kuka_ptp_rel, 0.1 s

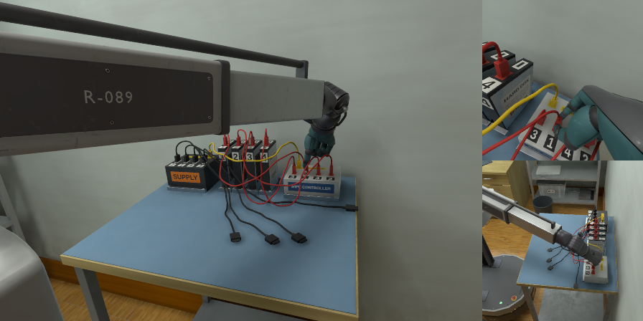R joints 23 81 258 29 -58 -24, 817 -216 95, -8 31 -95, 99 -5 -10, 0, tips 15 36 121, 16 63 122, 7 32 71, -8 29 64, -17 31 56. Torso joints 700. Base. Camera 3 -329 386, 88 35 -31, 34 -94 -9

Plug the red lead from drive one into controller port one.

PTP_REL {A1 -0.16, A2 -0.09, A3 0.4, A4 -0.09, A5 0.05, A6 0.22}
SET_index({index_x 0.1, index_y -1.1, index_z -0.5})
SET_ring({ring_x -0.7, ring_y -0.2, ring_z 1.2})
SET_little({little_x -0.1, little_y 0.0, little_z 1.1})
